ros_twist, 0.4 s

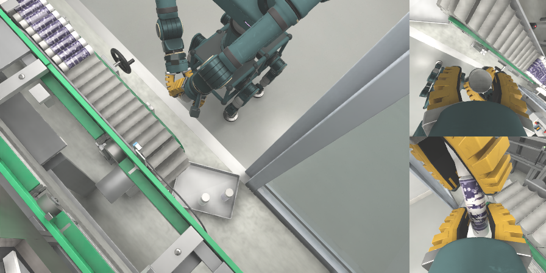R 605 157 417, 41 75 -52, 88 -48 -1, 31. L 621 192 463, 17 -30 -94, 42 -84 35, 54. Camera 949 476 1359, -29 -16 -94, -71 69 10

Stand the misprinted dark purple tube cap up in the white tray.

right_twist: {linear: {x: 0.000, y: 0.000, z: 0.000}, angular: {x: 0.00, y: 0.00, z: 0.00}}
right_gripper: {position: 0.025}
left_twist: {linear: {x: -0.001, y: -0.001, z: 0.000}, angular: {x: 0.00, y: 0.00, z: 0.00}}
left_gripper: {position: 0.028}
